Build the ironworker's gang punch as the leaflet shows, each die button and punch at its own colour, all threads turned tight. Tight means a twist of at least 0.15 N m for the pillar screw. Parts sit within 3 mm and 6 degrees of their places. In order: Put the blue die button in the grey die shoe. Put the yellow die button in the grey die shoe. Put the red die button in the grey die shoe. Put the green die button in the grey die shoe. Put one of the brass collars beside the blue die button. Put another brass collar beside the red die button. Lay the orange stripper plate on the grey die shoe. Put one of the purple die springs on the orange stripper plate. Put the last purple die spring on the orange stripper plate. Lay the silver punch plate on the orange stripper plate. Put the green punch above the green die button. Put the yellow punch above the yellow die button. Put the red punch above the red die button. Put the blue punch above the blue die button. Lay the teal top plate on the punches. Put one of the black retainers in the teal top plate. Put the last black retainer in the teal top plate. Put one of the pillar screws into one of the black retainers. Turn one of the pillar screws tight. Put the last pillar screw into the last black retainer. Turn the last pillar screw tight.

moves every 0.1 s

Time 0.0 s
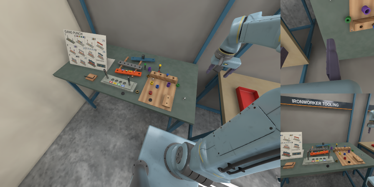C557 R587589340500600500407500535072e561517266

hold
B500500503
B500501512
B500501525
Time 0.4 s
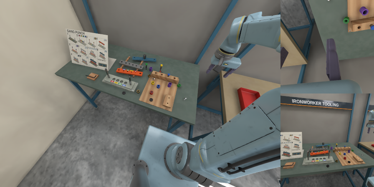C557 R587589340500600500407500535072e561517266

B500502537
B500502547
B500502555
B500503564
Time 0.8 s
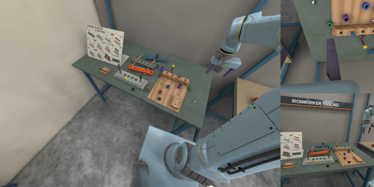C557 R587589340500600500407500535072e561517266

B501503571
B501503574
B500503576
B501503575
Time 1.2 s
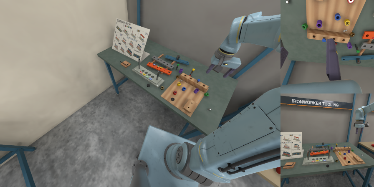C557 R587589340500600500406500535072e562517266

B502503574
B501501570
B500500562
B499500555
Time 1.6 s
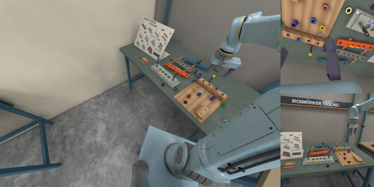C557 R587589340500600500407500535072e561517266

B500500546
B500500535
B500500523
B500500511
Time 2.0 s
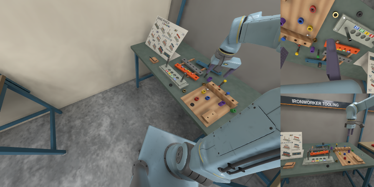C557 R587589340500600500406500535072e561517266

hold
hold
hold
hold
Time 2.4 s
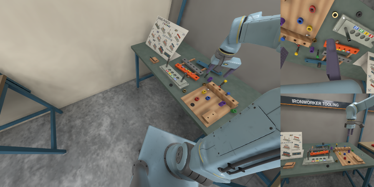C557 R587589340500600500406500535072e560517266

hold
hold
R500499500
R500493500e500493500
R500485500e500485500
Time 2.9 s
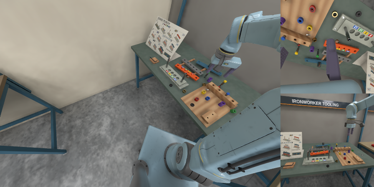C557 R587589340500600500406500535072e561517266

R500479500e500480500
R500477500e500479499
R500477500e500479500
R500482500e500479501
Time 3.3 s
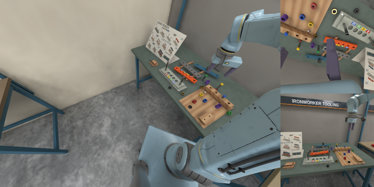C557 R587588340500600500407500535072e560518266

R500491500e500486501
hold
R500500500
hold
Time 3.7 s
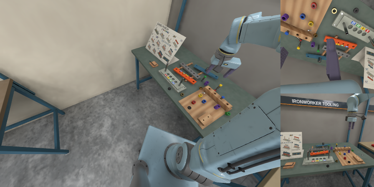C557 R587590340500600500407500535072e561517266

hold
R501500500500500500469
R504504500499500500500
R509511501498500501500
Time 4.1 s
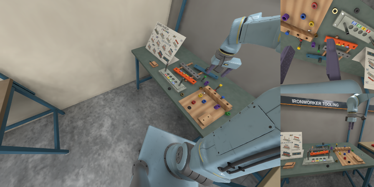C557 R588591340500600499406500535052e561517267

R518521501497500502500
R527530502495500502500
R532535502494501502500
R533538502494501502500
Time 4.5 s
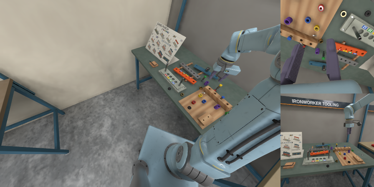C557 R598602341497600492407500536041e568521276

R534539502494500502500
R535539502494500502500
R533539502494501502500
R532540501495501502500
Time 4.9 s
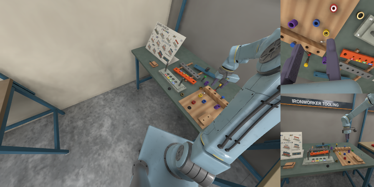C557 R615622342493598482407500537041e579530290

R529543502495500502500
R523545502496500502500
R517549501497500501500
R512550500
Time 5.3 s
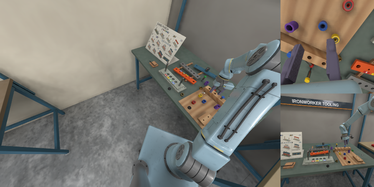C557 R624640343490597477407499537041e591542301

R506548501499500500500
R501543500
R500531500
R500518500
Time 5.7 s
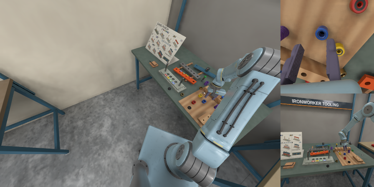C557 R625659343490596476407500537041e596552308

R500509500
hold
hold
hold
R499506500
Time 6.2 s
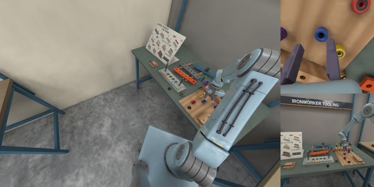C557 R625660343490597476407500537041e597553309

R499513500
R499519500
R499521500
R500518500
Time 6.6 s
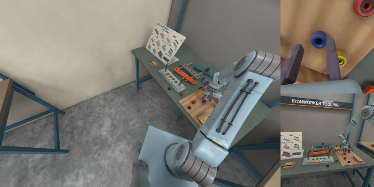C557 R625666343490597476407500537041e598557312

R501512500
R501505499
hold
hold
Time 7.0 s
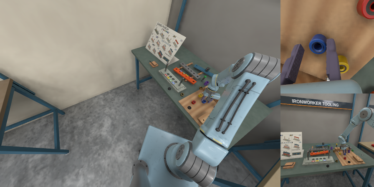C557 R625671343490597476407500537041e599559313

R501500500500501500460
hold
hold
hold
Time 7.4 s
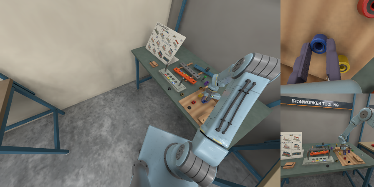C557 R625671343490597476407500538026e599559313

hold
hold
hold
hold
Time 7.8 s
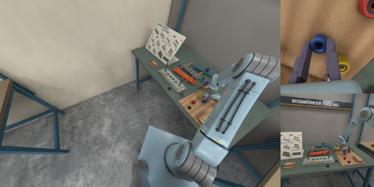C557 R625671343490597476407500538026e599559313

R500494500
R498487501
R491478509
R483472518
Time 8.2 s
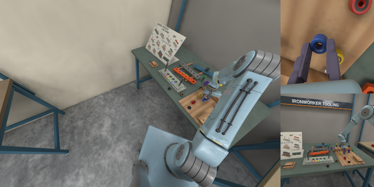C557 R624666344490597476407500538026e597556312

R475471526
R470472531
R468473533
R467473534
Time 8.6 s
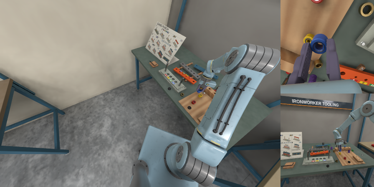C557 R611653357490597476407500537026e587552314

R467474534
R467473534
R468473533
R468473533
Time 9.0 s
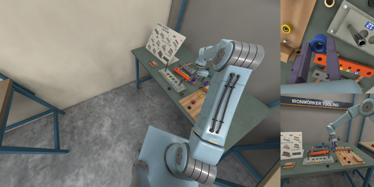C557 R595639374490597476407500538026e578551317

R468474533
R467476534
R466489534
R469507531
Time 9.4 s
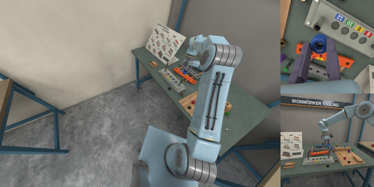C557 R580632388490597476407500538026e570556324

R480529521
R491545510
R498549503
R500546500
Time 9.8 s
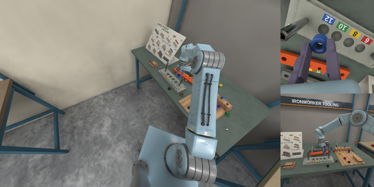C557 R576648393490596476407500538026e568568331

R501534499
R501520500
R500509500
hold
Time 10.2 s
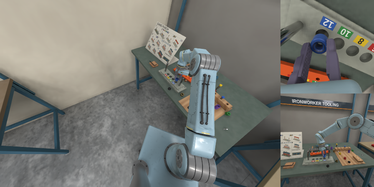C557 R576659393490597476407500538026e569572334

hold
hold
hold
R500506500
R501513500501500500500
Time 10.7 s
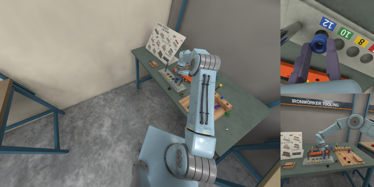C557 R576661393490597476407500537026e569573334

R501515500
R500513499
R500512499
R500511500
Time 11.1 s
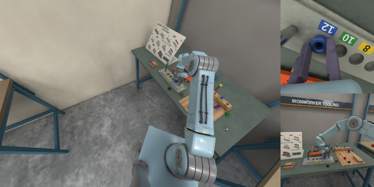C557 R576667392490597477407499538026e570576335

R500506500
hold
R500500500
hold
R500501500500500500510
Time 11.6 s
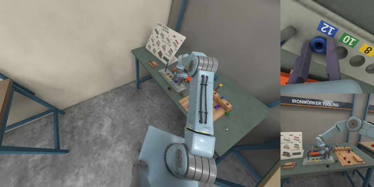C557 R576668392490597477407499538026e570577335

hold
hold
hold
R500498500
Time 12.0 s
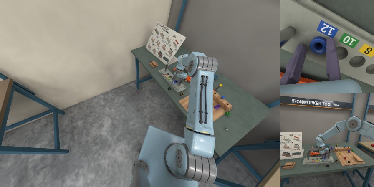C557 R576668392490597477407499538036e570577335

R499493501
R499486501500500500505
R499473500
R500460500
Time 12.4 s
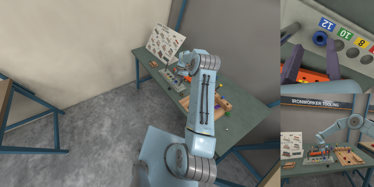C557 R576661393490597477407499538041e569573334

R500452500
R501450499500501500500
R510453493500505500500
R520462487500510500500
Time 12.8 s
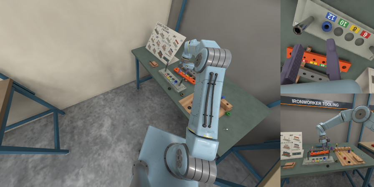C557 R579638391489597478410500543041e569562328

R531484480499515500500
R536507475499519500500
R540520473500520500500
R538523474500519500500
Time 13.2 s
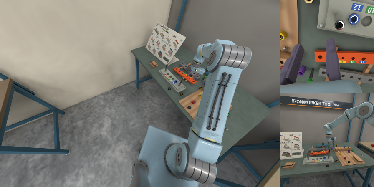C557 R593640381484597481423500563041e576556322

R537524475500519500500
R538525475500520500500
R538524475500519500500
R537524475500519500500
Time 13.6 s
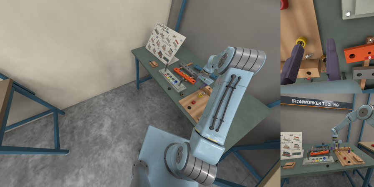C557 R611652369478597487448500585041e586557318

R536523476499518500500
R533521478499516500500
R523515485500512500500
R513508491500507500500
